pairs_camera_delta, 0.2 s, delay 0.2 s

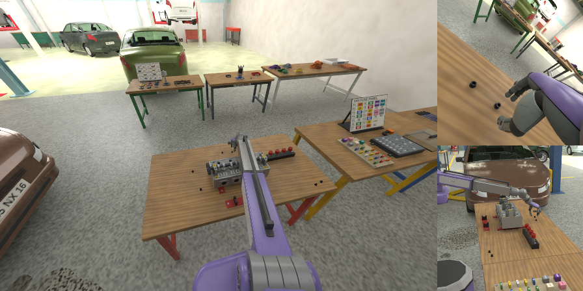R 126 22 1241, 0 75 66, -20 -65 73, 40, tips 15 17 122, 24 73 123, 6 73 123, -9 32 78, -18 32 70. Base. Camera 905, 0 -75 -67

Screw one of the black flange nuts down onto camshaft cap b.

position x=-7 y=+7 z=+17 rotation rx=+0.4 ry=+0.4 rz=+0.3 grip=-5 thumb thumb_x=+0 thumb_y=+6 thumb_z=+0 index index_x=-1 index_y=+0 index_z=+0 middle middle_x=+0 middle_y=-1 middle_z=+0 ring ring_x=+0 ring_y=+0 ring_z=-1 little little_x=+1 little_y=+0 little_z=+0 | base forward=+0 left=+0 turn_left=+0.0
